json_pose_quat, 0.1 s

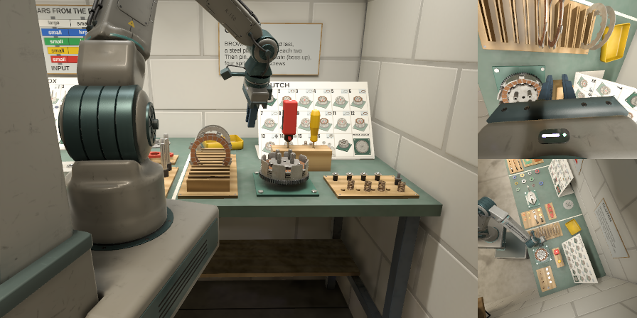R 596 -73 957, 30 20 -93, 82 44 36, 18. Base. Camera -351 -319 1155, 91 27 -31, 29 -96 1
{"arm": {"position": [0.596, -0.073, 0.957], "rotation": [0.079, 0.503, 0.844, 0.167], "gripper": 0.018}, "base": [0.000, 0.000, 0.000]}

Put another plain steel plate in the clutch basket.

{"arm": {"position": [0.623, -0.030, 0.958], "rotation": [0.054, 0.530, 0.837, 0.121]}}
